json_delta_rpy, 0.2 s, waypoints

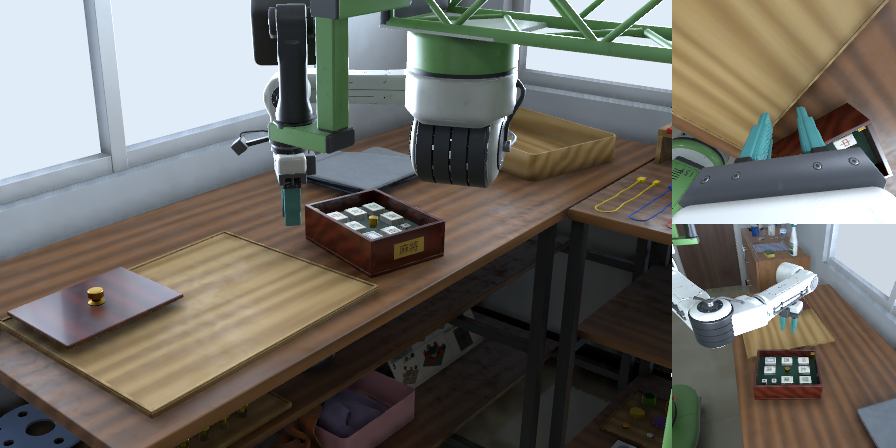R 754 -118 108, 0 0 -100, 76 -65 0, 36. Base. Camera -253 926 675, 61 -70 -38, -76 -65 -1

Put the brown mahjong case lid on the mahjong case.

{"arm": {"position": {"x": 39.3, "y": 117.4, "z": -6.0}, "rotation": {"roll": 0.1, "pitch": -0.2, "yaw": -17.1}}, "base": {"forward": 0.1, "left": 0.1, "turn_left": 0.0}}
